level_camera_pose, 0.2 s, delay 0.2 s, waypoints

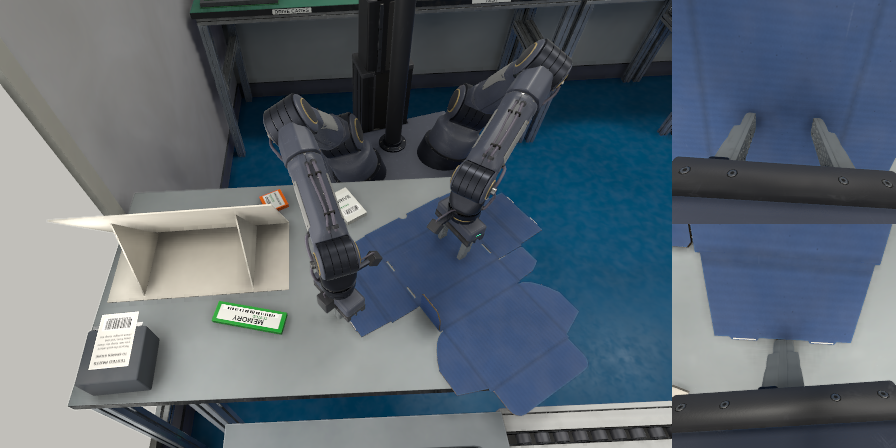R -24 879 400, 0 100 -1, 63 -1 -77, 0. L 248 876 571, 0 100 0, -51 0 86, 60. Base. Camera 891, -3 81 59, 100 4 0
R494720350500600499563499423000 L562719393500600500449500586060 B500500500

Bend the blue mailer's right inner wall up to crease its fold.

R496720351502600497563496423000 L562722393500600500449500586060
